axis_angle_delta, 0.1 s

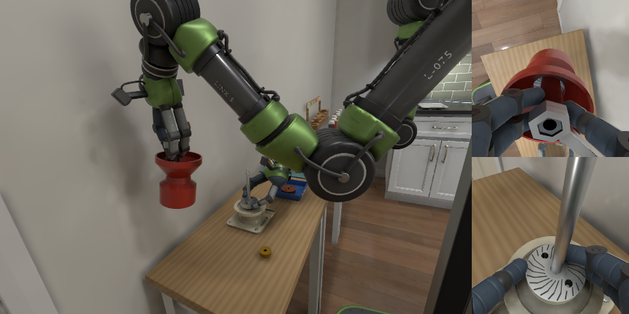R 522 50 79, 64 51 -58, 69 -71 13, 40, tips 0 -29 145, 12 19 144, -12 37 147. L 595 300 327, 0 0 -100, 87 -49 0, 14, tips 0 18 144, 12 -14 146, -12 -13 146. Camera 314 666 462, 35 -87 -34, -94 -34 -8

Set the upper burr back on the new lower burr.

right position: 0.0 0.0 0.0; rotation: -0.07 0.40 0.92 0.3; gripper: 2.5; thumb: 0.0 0.6 -0.2; index: 0.0 0.0 0.0; middle: 0.0 -1.1 -0.2
left position: -0.5 -1.7 0.2; rotation: -0.13 -0.24 -0.96 0.8; gripper: 0.0; thumb: 0.0 -2.1 -1.0; index: 0.0 2.2 -1.1; middle: 0.0 1.6 -0.7
